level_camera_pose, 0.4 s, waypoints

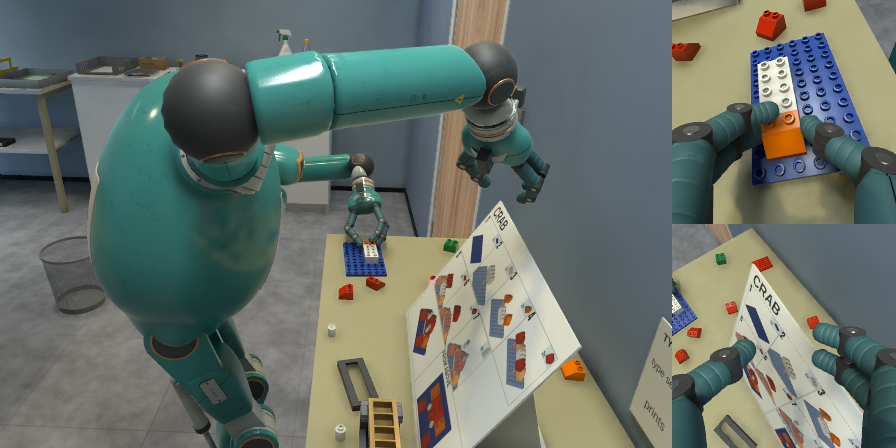R 255 267 718, 38 75 54, 82 0 -58, 43, tips 0 -31 146, 12 30 147, -12 30 147. L 95 593 1166, 6 56 -82, -96 26 11, 20, tips 0 20 145, 12 -12 144, -12 -22 147. Base. Camera 1422, 1 43 90, 100 -2 0
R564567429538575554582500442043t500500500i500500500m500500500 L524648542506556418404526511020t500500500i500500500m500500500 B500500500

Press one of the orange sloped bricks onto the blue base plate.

R564567430 L524649542506557418404526511023t500503500i500498500m500497500
